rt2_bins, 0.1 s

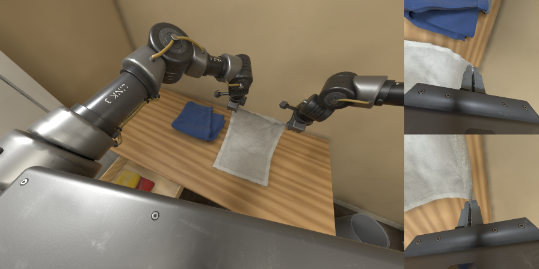R 603 -314 1018, 41 -9 -91, 89 -20 42, 4. L 667 -47 1020, 41 -9 -91, 88 -20 42, 3. Base. Head 12 56. Camera 120 14 1532, 55 12 -83, 21 -98 0

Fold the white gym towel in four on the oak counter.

0 127 129 127 128 128 128 255 124 129 127 128 128 128 254 128 128 128 128 128
